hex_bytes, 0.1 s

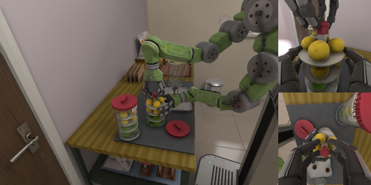R 45 423 702, 1 100 0, -96 1 29, 19, tips 18 -18 146, 18 18 146, -18 19 147, -18 -20 147. L 50 505 725, -95 3 -31, -31 0 95, 100, tips 19 51 147, 18 -65 145, -18 -71 147, -18 71 147. Base. Camera 632, -4 50 87, 100 8 0

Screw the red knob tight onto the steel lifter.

800800800800800800D76800800800800800800800800800800800800800800800800800800548800800800800800800800800800800800800800800800
